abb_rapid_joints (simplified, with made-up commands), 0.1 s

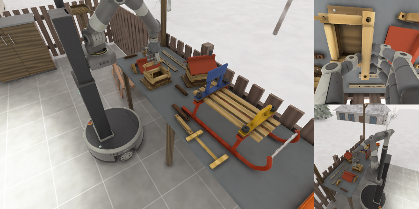R joints 70 41 62 128 -66 51 -75, 454 -110 157, 0 4 -100, 1 100 4, 17, tips 0 -22 175, 30 18 178, 0 18 178, -30 18 178. Torso joints 792. Base. Camera -172 -1186 867, 37 62 -69, 85 -53 -2
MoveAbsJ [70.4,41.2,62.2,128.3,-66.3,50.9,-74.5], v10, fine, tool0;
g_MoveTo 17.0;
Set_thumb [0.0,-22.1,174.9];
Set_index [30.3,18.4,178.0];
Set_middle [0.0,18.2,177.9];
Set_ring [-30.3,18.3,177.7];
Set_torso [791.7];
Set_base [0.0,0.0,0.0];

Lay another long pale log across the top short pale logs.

MoveAbsJ [67.3,43.4,58.4,128.6,-69.6,48.1,-70.4], v200, fine, tool0;
g_MoveTo 2.6;
Set_thumb [0.0,2.0,164.3];
Set_index [30.3,3.6,172.7];
Set_middle [0.0,2.4,171.9];
Set_ring [-30.3,4.5,172.2];
